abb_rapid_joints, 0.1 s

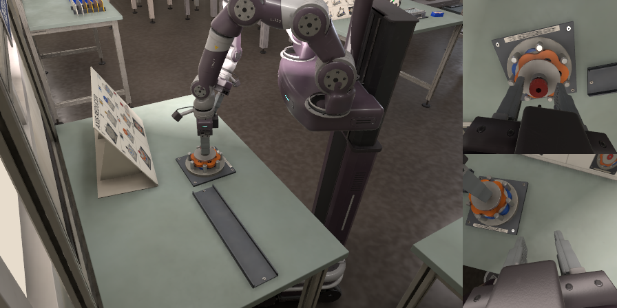R joints 1 19 49 111 -46 -34 1, 405 -103 130, 41 40 -82, 70 -72 0, 46. L joints -16 34 36 90 1 20 -163, 421 87 95, -1 0 -100, -3 100 0, 50. Torso joints 804. Base. Camera 424 1050 804, -8 -79 -61, -100 8 2
T_ROB_R: MoveAbsJ [0.5,19.1,49.3,110.6,-45.6,-34.3,0.9], vmax, fine, tool0;
T_ROB_R: g_MoveTo 46.3;
T_ROB_L: MoveAbsJ [-15.7,33.8,36.0,90.4,0.5,20.0,-163.3], vmax, fine, tool0;
T_ROB_L: g_MoveTo 49.8;
Set_torso [804.4];
Set_base [0.0,0.0,0.0];

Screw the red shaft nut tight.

T_ROB_L: MoveAbsJ [-15.7,30.4,35.2,92.5,0.4,22.0,-163.2], vmax, fine, tool0;
